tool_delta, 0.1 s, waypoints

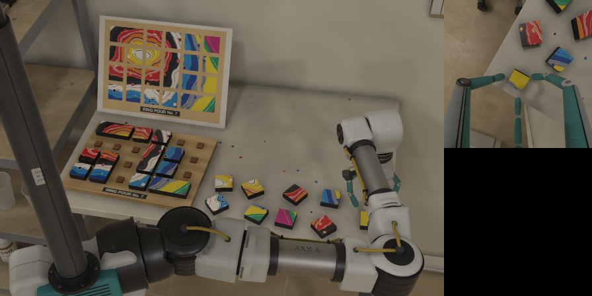R 304 1305 1075, 0 100 0, 16 0 99, 68, tips 0 -40 200, 35 20 199, -35 20 199. Base. Camera 1356, -4 70 71, 100 6 0

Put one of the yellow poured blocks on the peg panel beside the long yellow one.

R499502518500500500500t500500500i500500500m500500500 B500500500
